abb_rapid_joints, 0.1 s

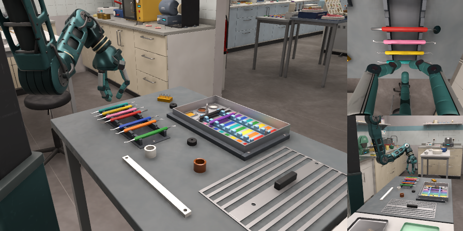R joints -8 5 111 -40 -103 -115, 419 -25 69, 0 0 -100, -32 95 0, 22, tips 0 -20 152, 17 10 153, -17 10 153. Torso joints 819. Base. Camera -418 -412 402, 89 19 -42, 20 -98 -2
MoveAbsJ [-7.6,5.5,110.6,-40.4,-102.8,-115.0], vmax, fine, tool0;
g_MoveTo 22.2;
Set_thumb [0.0,-19.6,152.3];
Set_index [16.8,9.7,152.7];
Set_middle [-16.6,9.6,152.6];
Set_torso [818.6];
Set_base [0.0,0.0,0.0];

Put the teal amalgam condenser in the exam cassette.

MoveAbsJ [-7.4,5.3,108.7,-40.2,-101.5,-113.4], vmax, fine, tool0;
g_MoveTo 21.9;
Set_thumb [0.0,-19.2,151.9];
Set_index [17.0,9.4,152.7];
Set_middle [-17.0,9.4,152.8];
Set_base [0.1,0.0,0.0];
